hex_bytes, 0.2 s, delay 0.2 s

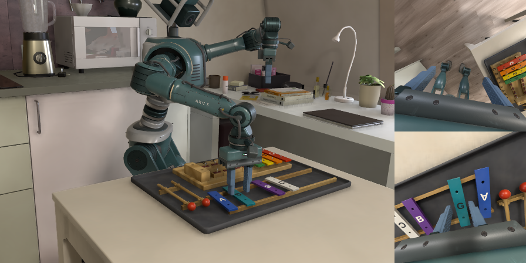R 124 446 1067, 0 100 0, -89 0 -45, 39. L 289 221 1675, 0 100 0, -14 0 -99, 110. Base. Camera 1334, 1 26 97, 100 -2 0

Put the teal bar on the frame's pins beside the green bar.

8068028057FF7FE7F5A59800800800800800800000800800800
